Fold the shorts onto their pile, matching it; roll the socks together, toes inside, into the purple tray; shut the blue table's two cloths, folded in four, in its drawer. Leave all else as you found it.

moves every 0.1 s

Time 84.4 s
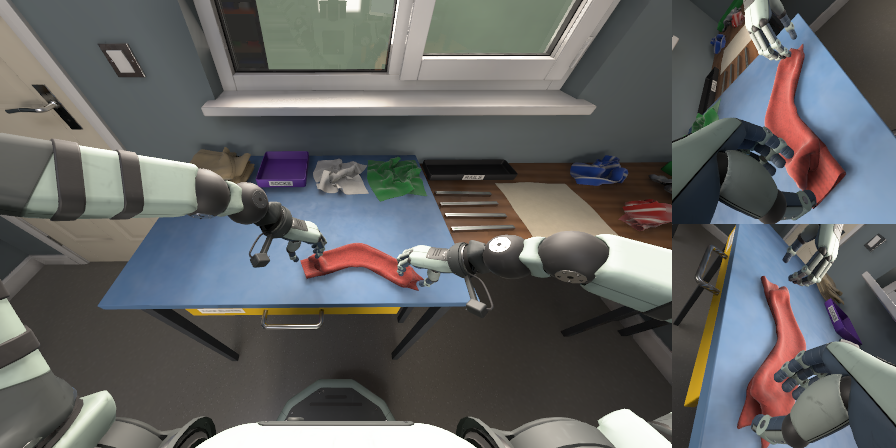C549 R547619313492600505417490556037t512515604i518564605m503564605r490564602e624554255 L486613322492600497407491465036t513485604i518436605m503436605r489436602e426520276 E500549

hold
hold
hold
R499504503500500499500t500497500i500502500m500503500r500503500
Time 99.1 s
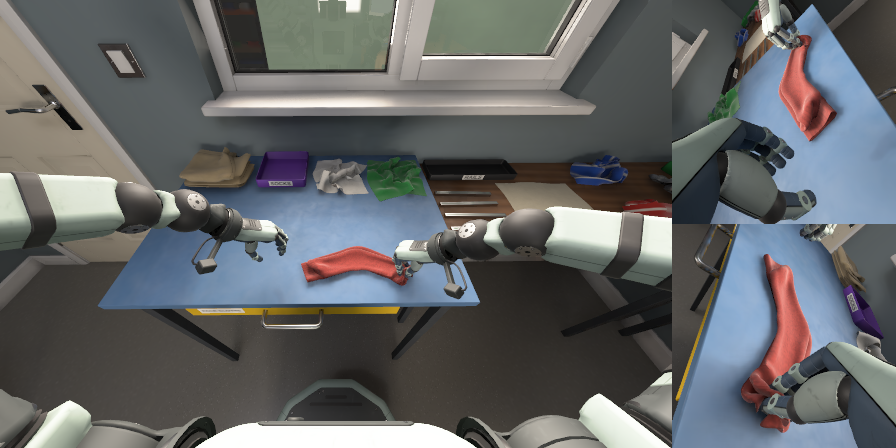C549 R544623319505600497416506554000t512532606i518544606m504543605r490538602e614544269 L465612322500600500410500457036t513485604i518436605m503437605r489436602e409522265 E500549

R496489502492499487500
R496490502492499487500
R496493502491499487500
R495494502491498487500
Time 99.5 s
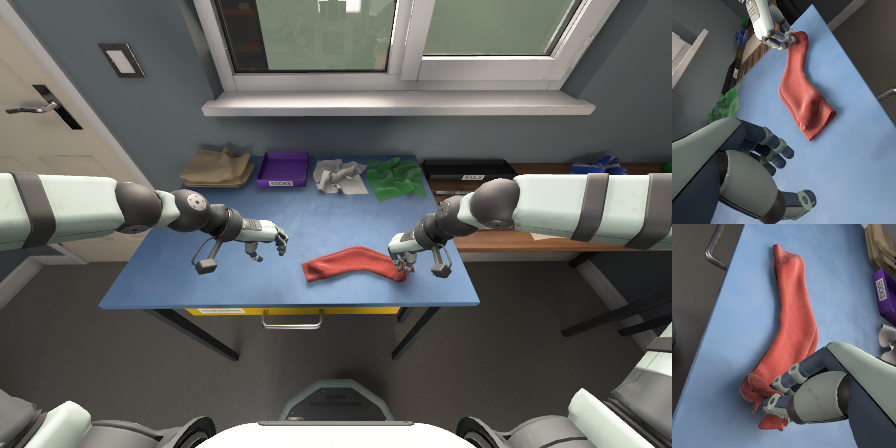C549 R543619319524596485419528551000t512532606i517544606m504543605r490538602e601533276 L465612322500600500410500457036t513485604i518436605m503437605r489436602e410522265 E500549

R494495503492498487500
R493496503492499487500
R493497503492499486500
R492497504492499486500
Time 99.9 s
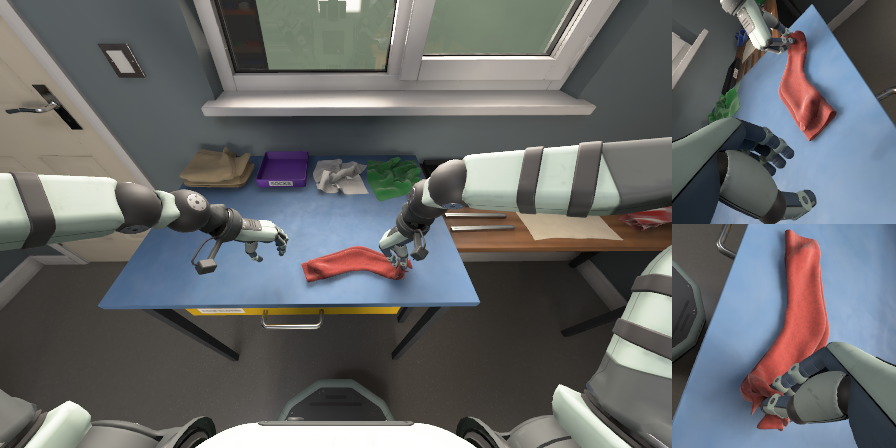C549 R540618321542587474425549545000t512532606i517544606m504543605r490538602e585527282 L465612322500600500410500457036t513485604i518436605m503437605r489436602e410522265 E500549

R491497504493498487500
R491499504493498487500
R491501505493499487500
R490503505492499486500
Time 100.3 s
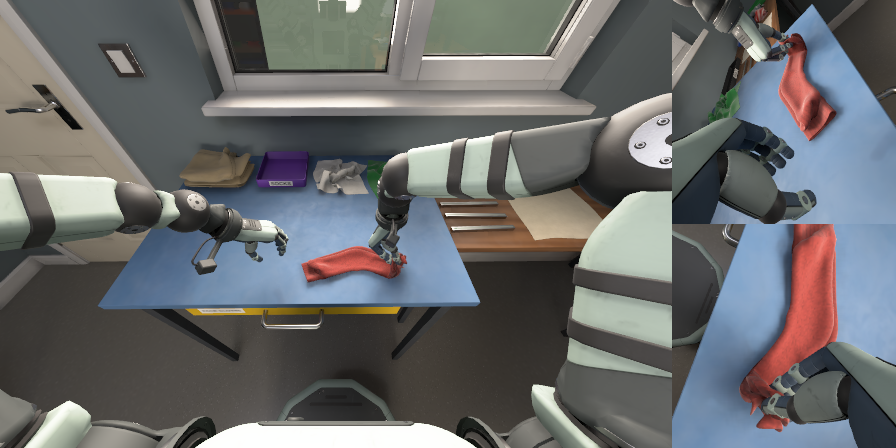C549 R537617323558574467436567537000t512532606i517544606m504543605r490538602e567526288 L465612322500600500410500457036t513485604i518436605m503437605r489436602e410522265 E500549

R489505505492498486500
R489507505493498487500
R491507505495498490500
R493506503496498492500
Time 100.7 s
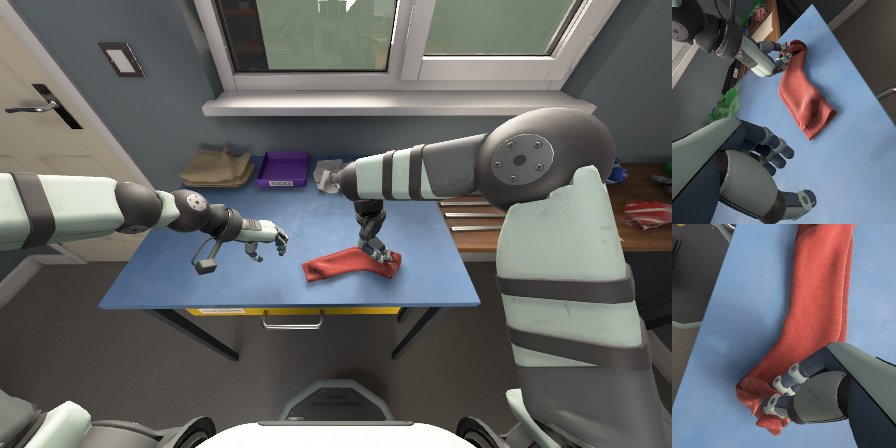C549 R533620325571559462448580528000t512532606i517544606m504543605r490538602e548530292 L465612322500600500410500457036t513485604i518436605m503437605r489436602e410522265 E500549

R497503501
hold
hold
R501500499
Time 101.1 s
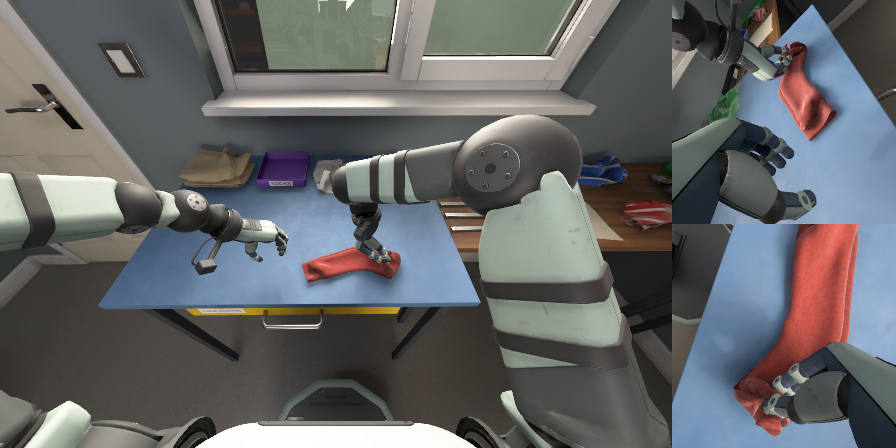C549 R532620325573557462449582527000t512532606i517544606m504543605r490538602e543532293 L465612322500600500410500457036t513485604i518436605m503437605r489436602e410522265 E500549

hold
hold
R502500499
hold
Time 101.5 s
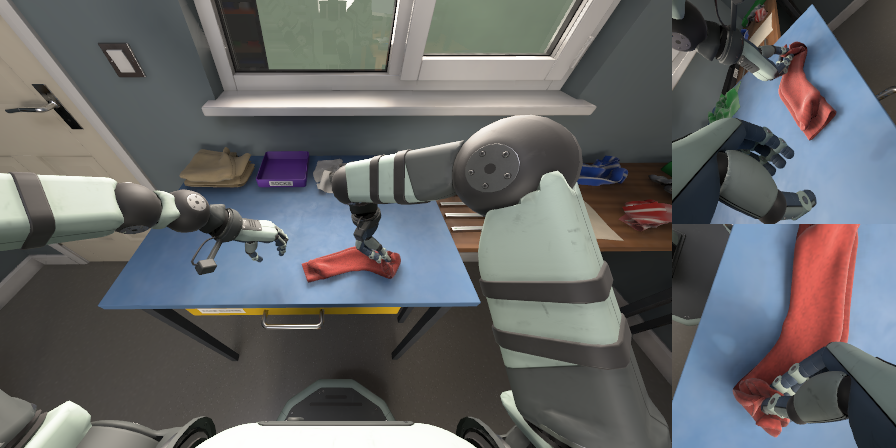C549 R533620325573557462449582527000t512532606i517544606m504543605r490538602e543532293 L465612322500600500410500457036t513485604i518436605m503437605r489436602e410522265 E500549

R502500499
hold
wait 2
R499501500
R497502501
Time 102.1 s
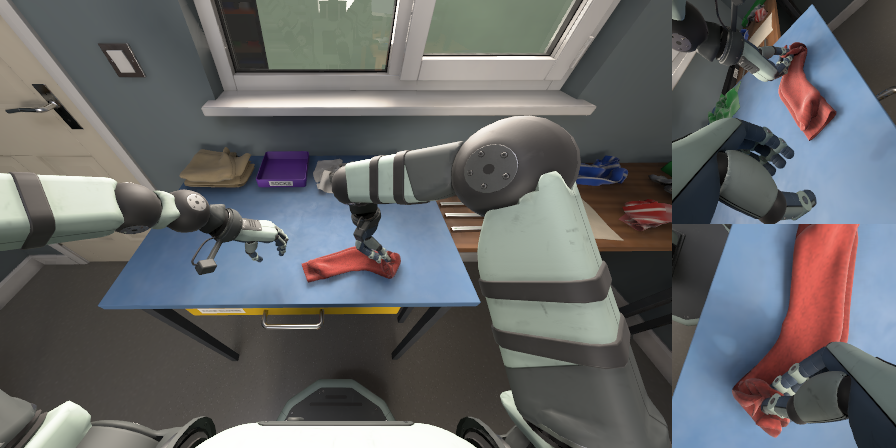C549 R532621325572557462449582527000t512532606i517544606m504543605r490538602e543532293 L465612322500600500410500457036t513485604i518436605m503437605r489436602e410522265 E500549

R495502502
R495501502
hold
R500500499
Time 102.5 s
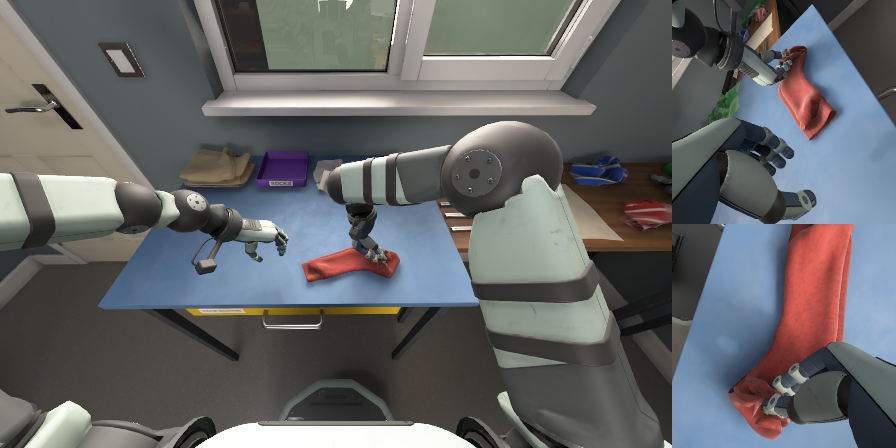C549 R530621326573557462449582527000t512532606i517544606m504543605r490538602e541534293 L465612322500600500410500457036t513485604i518436605m503437605r489436602e410522265 E500549

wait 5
R502499499
hold
hold
hold
R500499499t502523491i499488495m499496498r500501500
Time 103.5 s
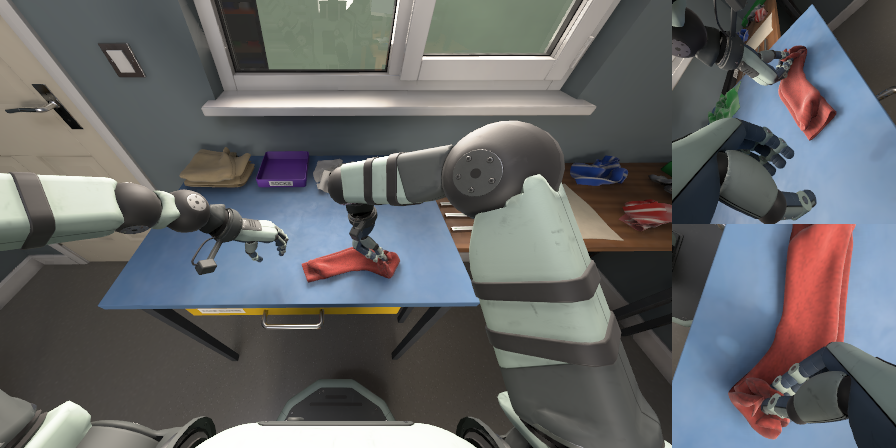C549 R531621326573557462449582527000t512532606i517544606m504543605r490538602e541534293 L465612322500600500410500457036t513485604i518436605m503437605r489436602e410522265 E500549

R499499500t501510495i500498498m499503499r499506500
R499498500t501496498i500507499m499510500r499515500
R499498500t500490499i500512500m500511500r500516500
R499498500t500488500i500511499m500510501
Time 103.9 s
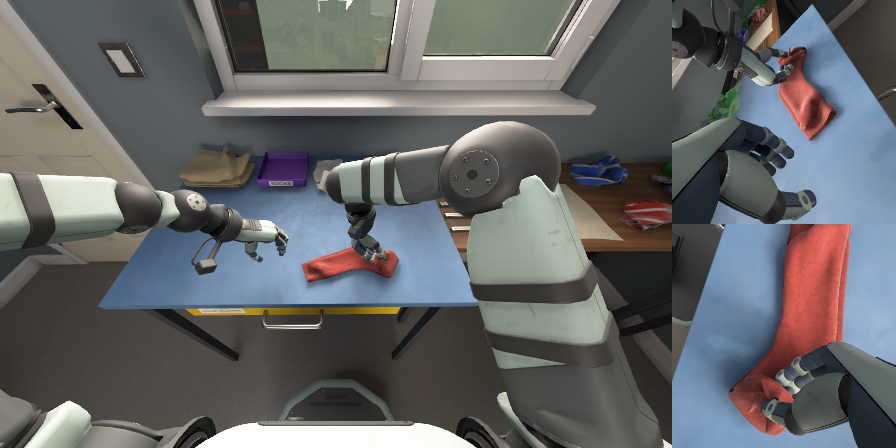C549 R530621327573557462449582527013t513527604i518553606m503553605r489553602e541534293 L465612322500600500410500457036t513485604i518436605m503437605r489436602e410522265 E500549

R499498500t500492501i500506500m500505501
Rt500498500i500501500
R499499500
R499499500i500499500
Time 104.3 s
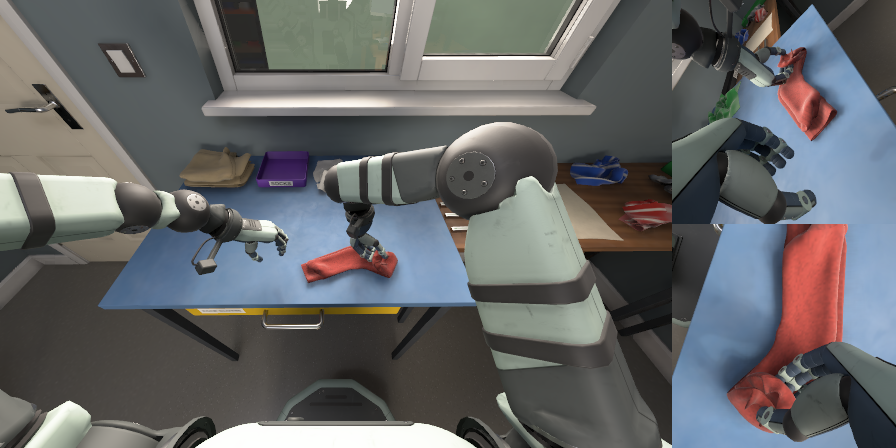C549 R529620327573557462449582527020t512523604i518556605m503556605r489556602e540534293 L465612322500600500410500457036t513485604i518436605m503437605r489436602e410522265 E500549

R499498500
hold
hold
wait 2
R497498501500500501500
